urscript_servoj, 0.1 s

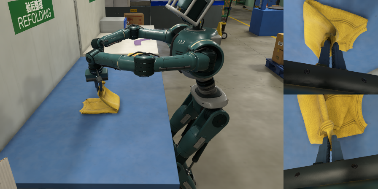R joints 96 25 -99 72 -70 74 -44, 552 -73 942, -3 30 -95, 100 -3 -4, 6. L joints 95 22 -97 69 -70 75 -46, 556 58 943, -4 -31 -95, 100 -1 -3, 7. Torso joints 360. Base. Camera 451 1260 1477, -9 -90 -43, -99 11 -1
servoj([1.6705, 0.4325, -1.7210, 1.2632, -1.2142, 1.2911, -0.7604]) # right
rq_move(241) # right
servoj([1.6538, 0.3846, -1.6957, 1.2096, -1.2166, 1.3093, -0.8001]) # left
rq_move(240) # left
set_torso([0.360])
set_base([0.000, 0.000, 0.0000])

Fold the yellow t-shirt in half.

servoj([1.6259, 0.3879, -1.7238, 1.1565, -1.2229, 1.2791, -0.8253]) # right
rq_move(245) # right
servoj([1.6113, 0.3361, -1.6981, 1.0957, -1.2243, 1.2997, -0.8691]) # left
rq_move(243) # left
